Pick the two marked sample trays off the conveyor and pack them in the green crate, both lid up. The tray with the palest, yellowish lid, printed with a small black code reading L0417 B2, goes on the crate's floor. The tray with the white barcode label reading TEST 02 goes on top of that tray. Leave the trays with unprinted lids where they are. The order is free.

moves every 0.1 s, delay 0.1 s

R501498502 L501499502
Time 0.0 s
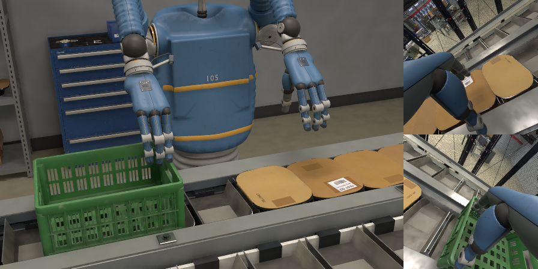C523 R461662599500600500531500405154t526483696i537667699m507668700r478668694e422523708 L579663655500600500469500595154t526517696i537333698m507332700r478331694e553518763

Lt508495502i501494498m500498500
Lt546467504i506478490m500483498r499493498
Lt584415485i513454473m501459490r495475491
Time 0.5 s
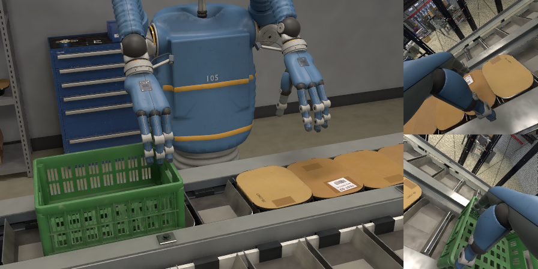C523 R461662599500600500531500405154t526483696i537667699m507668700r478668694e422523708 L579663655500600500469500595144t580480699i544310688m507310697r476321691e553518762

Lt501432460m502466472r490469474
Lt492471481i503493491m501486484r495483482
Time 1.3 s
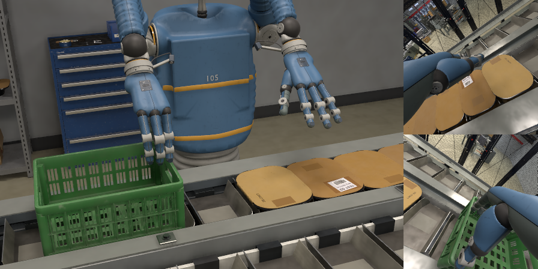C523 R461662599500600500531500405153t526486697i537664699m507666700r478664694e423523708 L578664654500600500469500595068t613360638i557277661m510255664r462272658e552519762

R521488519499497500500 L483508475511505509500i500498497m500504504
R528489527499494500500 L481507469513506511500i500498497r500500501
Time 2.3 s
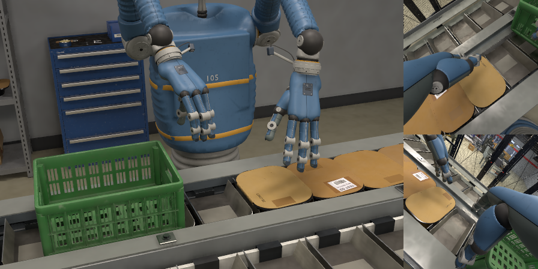C523 R491659628503600495554494416150t526487698i537662700m507663700r478664694e427516722 L563670631476588540493457590059t607356636i557277662m510263671r463279666e565544728

R559525517500485497500 L494505480505502506500
R558527514500485497500 L494504482505502506500t501501500i501496495
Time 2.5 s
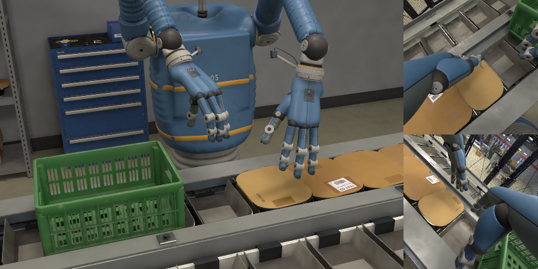C523 R501663632504600494562493422150t526487698i537662700m507663700r478664694e431518718 L561672627473585545497452588062t612360638i557282666m510261670r463276662e568551722

R558528512499485496500 L494504484504501505500
R558528512499485496500 L494504486504501504500
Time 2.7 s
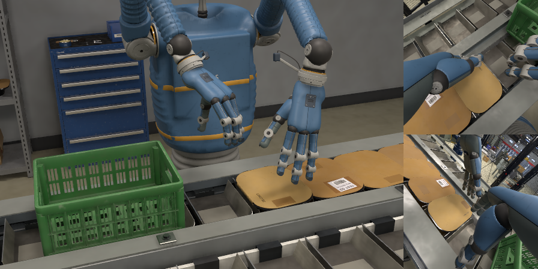C523 R512668634505600495569493428150t526487698i537662700m507663700r478664694e434521712 L560673623471582549500449586063t613360638i557282666m510261670r463275662e571557718

R558529512498485496500 L493505488502501503500i500496495
R558529512498486496500 L493506491501501503500
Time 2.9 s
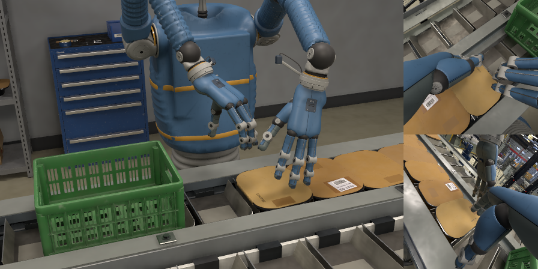C523 R522674636506600495575492435150t526487698i537662700m507663700r478664694e438526705 L559673620470580552502446584063t613361638i557282667m510261670r463275662e572563714

R558529511498486496500 L493506493
R558529511498487496500 L494506494500500501500i501496495
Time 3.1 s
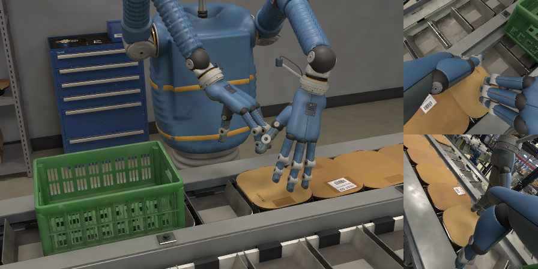C523 R533679638508600494581490442150t526487698i537662700m507663700r478664694e443531699 L557675618469579553504445583063t613361638i556283667m510261670r463275662e573568712

R553528509498490496500 L493505494
R546526507498494497500 L494505496
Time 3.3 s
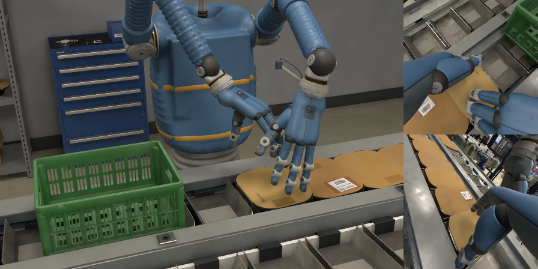C523 R543685640509599494586489449150t526487698i537662700m507663700r478664694e448537693 L556676616468578553505445583063t613361638i556283667m510261670r463275662e573570711

R536520504 L496503497i500496495
R525513502499499498500 L498501500
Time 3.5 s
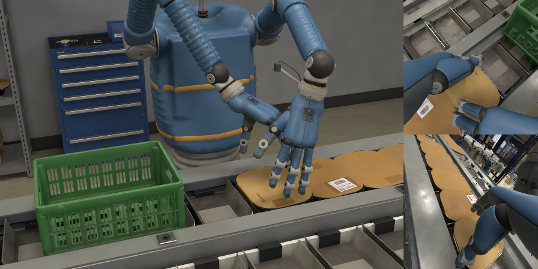C523 R552690642510599494588488454150t526487698i537662700m507663700r478664694e454542690 L555677615469578554505445583062t613361638i557283668m510261670r463275662e572573709

R514506501 L499500501
R506502501 Li501496495
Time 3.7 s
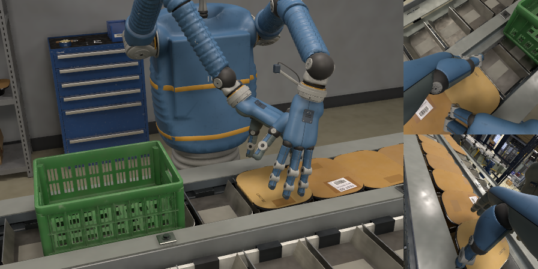C523 R557693642510599494588488454150t526487698i537662700m507663700r478664694e460544689 L554678614469578554505445583062t613361638i556284668m510261670r463275662e572574709

hold
hold
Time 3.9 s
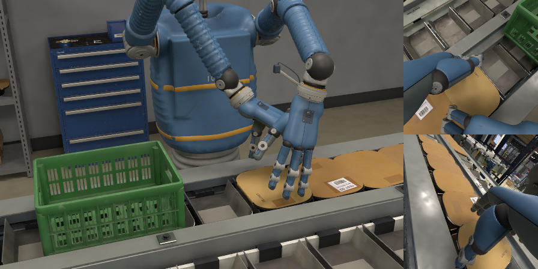C523 R559694642511599494588487455150t526487698i537662700m507663700r478664694e461545688 L554678614468578554504445583062t613361638i556284668m510261670r463275662e572574709

Li501496495
hold
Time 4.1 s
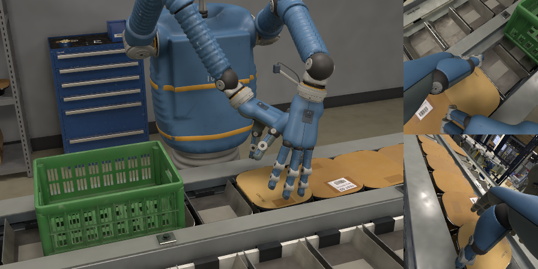C523 R559694642512599494588487455150t526487698i537662700m507663700r478664694e461546688 L554678614468578553504445583062t613361638i556284669m510261670r463275662e572574709

hold
R500498502
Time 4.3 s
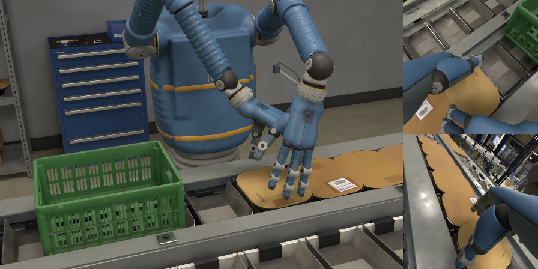C523 R559694642512599494588486455150t526487698i537662700m507663700r478664694e461546688 L554678614468578553504445583062t613361638i557285669m510261670r463275662e572574709

R500497502 Li500496495
hold
hold
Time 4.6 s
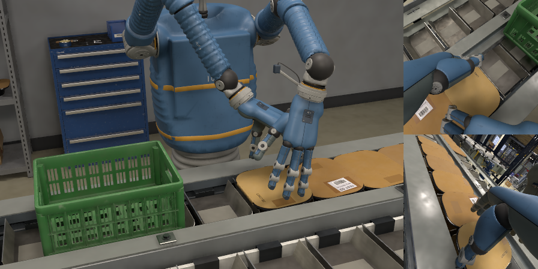C523 R559694642512599494588486455150t526487698i537662700m507663700r478664694e461546688 L554678614468578553504445583061t613361638i556285669m510261670r463275662e572574709

Li501496495
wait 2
R499502499 L500503500
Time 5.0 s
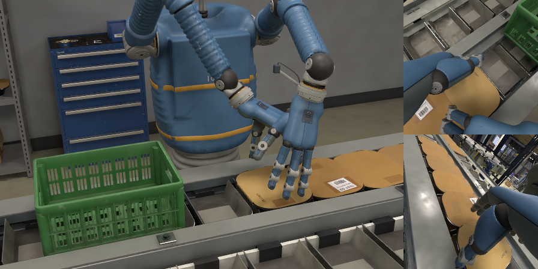C523 R559694642512599494588486455150t526487698i537662700m507663700r478664694e461546688 L554678614468578553504445583061t613361638i556286670m510261670r463275662e572574709

R499506497 L500508499
R499511496 L500515498
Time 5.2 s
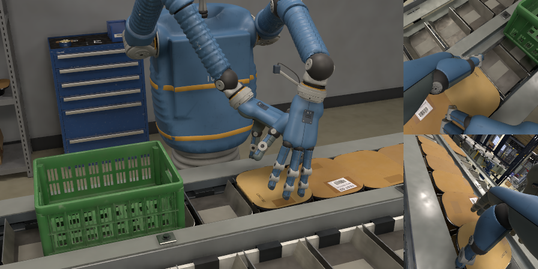C523 R559694642512599494588486455150t526487698i537662700m507663700r478664694e461546688 L554679614468578553504445583061t613361638i556286670m510261670r463275662e572574709

R500513497 L500520498
R500514499 L501518497
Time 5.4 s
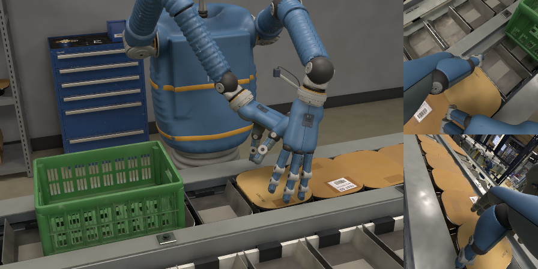C523 R559697641512599494588486455150t526487698i537662700m507663700r478664694e461547686 L554682613468578554504445583061t613361638i556286670m510261670r463275662e572576708

R501513500 L502514496
R501512500 L502510497
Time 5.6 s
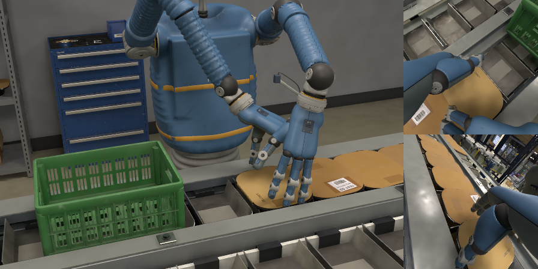C523 R559699640512599494588487455150t526487698i537662700m507663700r478664694e461550685 L555686612468578554505445583061t613361638i556286670m510261670r463275662e573580707

R501510500 L501510498
R500507500 L500510501
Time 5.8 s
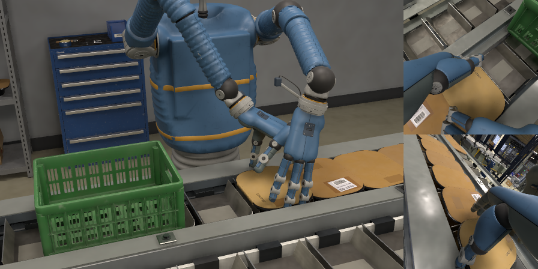C523 R559702640512599494588487455150t526487698i537662700m507663700r478664694e462551684 L555688611468578554505445583061t613361638i556286670m510261670r463275662e573583706

R500505500 L500508502
R500503499 L499503505
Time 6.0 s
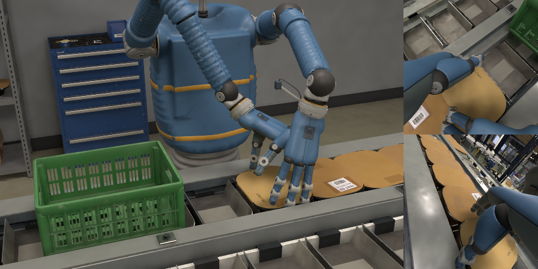C523 R559703640512599494588486455150t526487698i537662700m507663700r478664694e463553683 L555690610468578554505445583061t613361638i556286670m510261670r463275662e574585705

R501503498 L499500507r499499499
R501503497499499499500 L498499508501500500500
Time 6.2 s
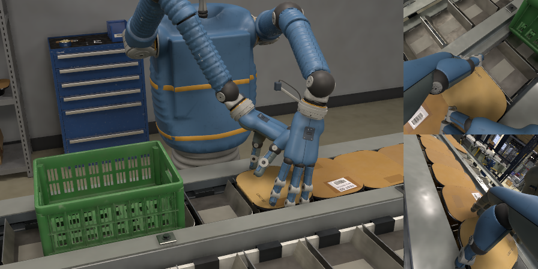C523 R560704639511599494588487454151t527486697i537662700m507663700r478664694e463553683 L555691611468578553504445583061t613361638i556286670m510261669r463275662e574584705

R501502497 L498498507
R500502496498498498500 L498499507502500501500
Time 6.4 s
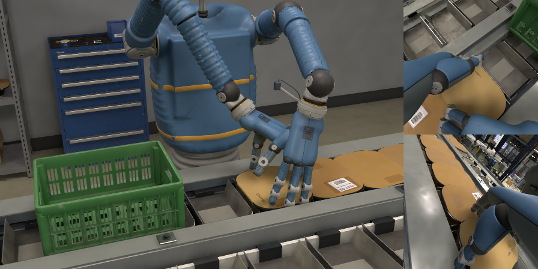C523 R560704639511599494588488455152t528485697i537662700m507663700r478664694e464554683 L555691612468578553504445583062t613361638i556286670m510260669r462275662e573583706

R500502496498497498500t497504501 L498499507503500501500
R500501496t496505501 L498500507504500501500
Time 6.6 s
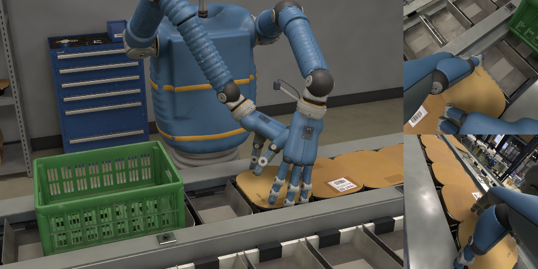C523 R560704638511599495589488455153t530483697i537662700m507663700r478664694e463554682 L555691613468578554504445583062t613361638i556286670m510259668r462274661e573582706

R500501496498497498500t494506501 L497501508504500501500m500503503
R501501497497497497500t492507501 L497502508504500501500m500504504r501502503
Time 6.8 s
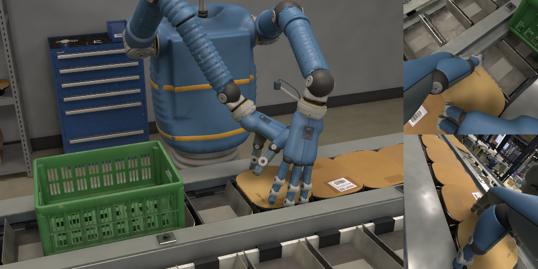C523 R560704638511599495589488456154t532483697i537662700m507663700r478664694e462555681 L555690613468577555504444583062t613361638i556286670m510258666r462273660e573583706

R501500497497496497500t491508502 L497501509505501502500m500505505r501503504
R500495499493497496500t489510502 L497499508504501502500m500506506r501505505
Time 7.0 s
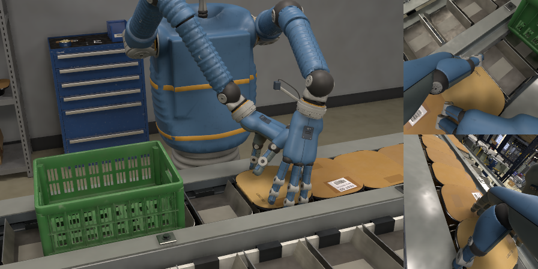C523 R560704637511599495589488457154t532481696i537662700m507663700r478664694e462555681 L554690613468577554504444582063t613361638i556286670m510257665r462272659e573582706

R499489500490497495500t488512502 L497495508m500507507r501504504
R499482503486497494500t486513502 L497489508m500508508r501506506
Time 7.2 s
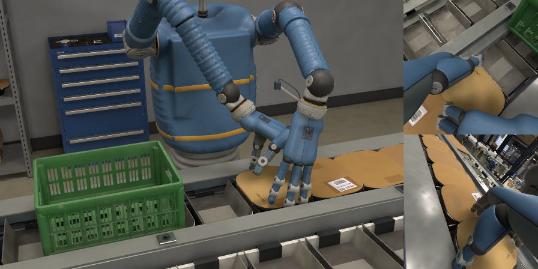C523 R560704637511599494589487457154t533481696i537662700m507663700r478664694e462555681 L555690613468577555505443582063t613361638i556286670m510257665r462272659e574583706

R500475503485497494500t486514502 L497482508503500501500m501509509
R501471503487497495500t486515503 L497478508m502510510r502507507
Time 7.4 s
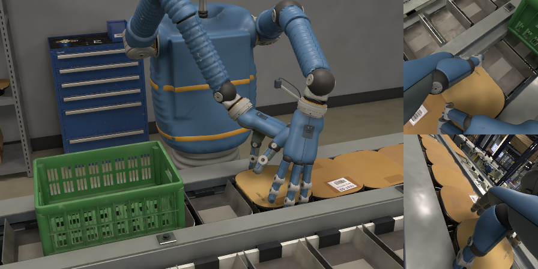C523 R560702637515598487589481458154t531481696i537662700m507663700r478664694e464552684 L555689613467577555505443582063t613361638i556286670m509257665r461272659e574582706

R501471501489497497500t486516503 L496478509m502511511r502507507
R502480499t486517503 L496485508m502511511r502507507
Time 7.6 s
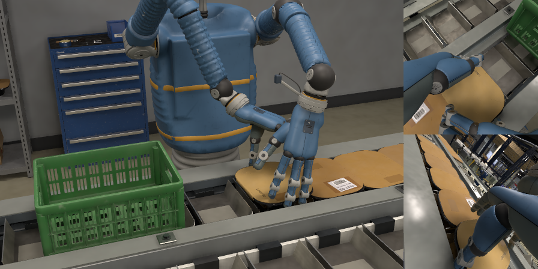C523 R559696639519595477587473460154t529481696i537662700m507663700r478664694e467548689 L555684613467577555504444582063t613361638i556286670m509258665r461273660e573579707

Rt486517502 Lm502511512r502507507
Rt486516502 Lm502512512r503507507
